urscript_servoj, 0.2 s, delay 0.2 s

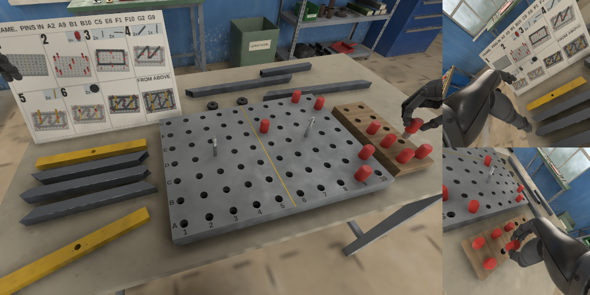R joints 109 72 -93 69 118 -73 -51, 528 -482 96, 0 0 -100, 70 71 0, 16, tips 15 32 123, 24 63 125, 6 62 125, -10 41 57, -22 41 51. L joints 139 74 -100 110 82 -91 50, 459 387 233, 0 0 -100, -96 -29 0, 96, tips 15 12 123, 23 -106 124, 6 -106 125, -10 -41 66, -22 -39 60. Torso joints 206. Base. Head 0 41. Camera 142 -1 438, 67 0 -75, 0 -100 0
servoj([1.8945, 1.2569, -1.6288, 1.2016, 2.0652, -1.2806, -0.8859]) # right
rq_move(213) # right
set_thumb([0.015, 0.032, 0.123]) # right
set_index([0.024, 0.063, 0.125]) # right
set_middle([0.006, 0.062, 0.125]) # right
set_ring([-0.010, 0.041, 0.057]) # right
set_little([-0.022, 0.041, 0.051]) # right
servoj([2.4270, 1.2906, -1.7452, 1.9217, 1.4273, -1.5967, 0.8733]) # left
rq_move(0) # left
set_thumb([0.015, 0.012, 0.123]) # left
set_index([0.023, -0.106, 0.124]) # left
set_middle([0.006, -0.106, 0.125]) # left
set_ring([-0.010, -0.041, 0.066]) # left
set_little([-0.022, -0.039, 0.060]) # left
set_torso([0.206])
set_base([0.000, 0.000, 0.0000])
set_head([-0.0001, 0.7090])

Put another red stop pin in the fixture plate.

servoj([2.0186, 1.2725, -1.6504, 1.4834, 1.9909, -1.2590, -0.5911]) # right
rq_move(252) # right
set_thumb([0.017, 0.049, 0.117]) # right
set_index([0.022, 0.052, 0.122]) # right
set_middle([0.006, 0.055, 0.121]) # right
set_ring([-0.010, 0.041, 0.056]) # right
set_little([-0.021, 0.041, 0.051]) # right
servoj([2.4254, 1.2906, -1.7463, 1.9218, 1.4265, -1.5949, 0.8737]) # left
set_middle([0.005, -0.106, 0.125]) # left
set_little([-0.021, -0.039, 0.060]) # left
set_base([0.000, 0.000, -0.0001])
set_head([0.0022, 0.7089])
